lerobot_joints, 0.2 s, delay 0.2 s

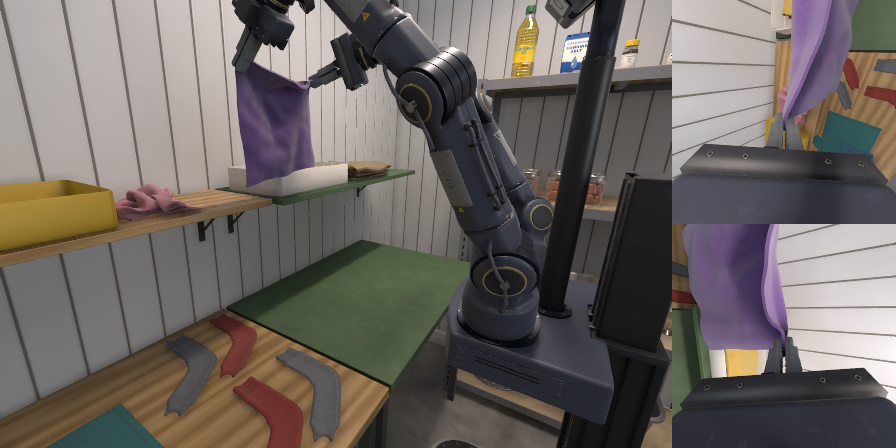R joints -43 43 42 45 -87 72 -42, 529 173 714, 89 25 -37, 36 10 93, 4. L joints 14 19 35 25 -36 93 -101, 533 396 718, 70 1 -72, -72 1 -70, 3. Torso joints 591. Base. Camera -6 842 585, 55 -79 -27, -82 -58 1
{"right_j1.pos": -42.6, "right_j2.pos": 42.8, "right_j3.pos": 42.4, "right_j4.pos": 44.5, "right_j5.pos": -86.5, "right_j6.pos": 72.3, "right_j7.pos": -42.2, "right_grip.pos": 3, "left_j1.pos": 13.8, "left_j2.pos": 19.1, "left_j3.pos": 34.6, "left_j4.pos": 25.0, "left_j5.pos": -36.1, "left_j6.pos": 93.1, "left_j7.pos": -100.7, "left_grip.pos": 3, "t1.pos": 590.8, "forward.pos": 0.0, "left.pos": 0.0, "turn_left.pos": 0.0}

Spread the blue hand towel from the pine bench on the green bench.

{"right_j1.pos": -41.9, "right_j2.pos": 42.0, "right_j3.pos": 42.5, "right_j4.pos": 45.6, "right_j5.pos": -86.1, "right_j6.pos": 72.1, "right_j7.pos": -42.0, "right_grip.pos": 3, "left_j1.pos": 13.7, "left_j2.pos": 18.6, "left_j3.pos": 34.7, "left_j4.pos": 26.2, "left_j5.pos": -36.0, "left_j6.pos": 92.6, "left_j7.pos": -99.9, "left_grip.pos": 2, "t1.pos": 590.8, "forward.pos": 0.0, "left.pos": 3.8, "turn_left.pos": 0.0}
